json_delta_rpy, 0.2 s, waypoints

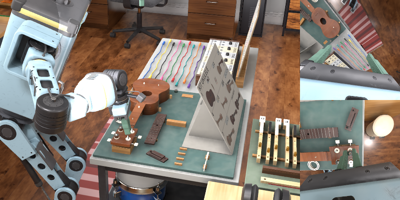R 368 -302 909, 21 -1 -98, -4 -100 0, 15. L 366 282 1210, 0 0 -100, -42 91 0, 110. Base. Camera 494 -1782 1878, -3 87 -49, 100 4 1

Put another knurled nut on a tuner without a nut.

{"right": {"position": {"x": 0.8, "y": 0.6, "z": -6.0}, "rotation": {"roll": 0.1, "pitch": 0.3, "yaw": -0.3}, "grip": 0.00}, "left": {"position": {"x": 0.6, "y": -0.2, "z": 0.4}}, "base": {"forward": -0.3, "left": 0.3, "turn_left": 0.0}}
